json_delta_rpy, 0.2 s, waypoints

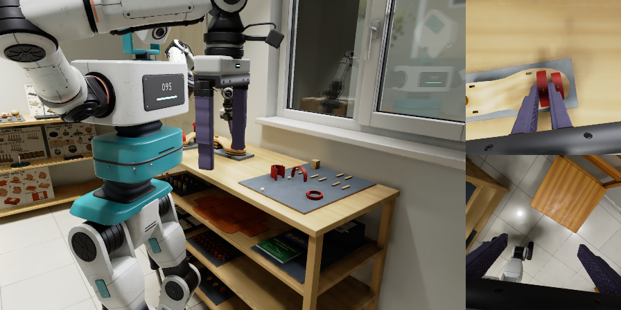R 459 -277 320, 0 0 -100, 0 -100 0, 128. L 81 705 96, 10 25 -96, 93 -36 0, 17. Base. Camera 687 -775 472, -37 89 -28, 92 39 1

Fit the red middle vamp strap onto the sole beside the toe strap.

{"right": {"position": {"x": 0.0, "y": 0.1, "z": 0.0}}, "left": {"position": {"x": -0.1, "y": -0.1, "z": -4.8}, "grip": 0.00}, "base": {"forward": 0.1, "left": 0.0, "turn_left": 0.0}}
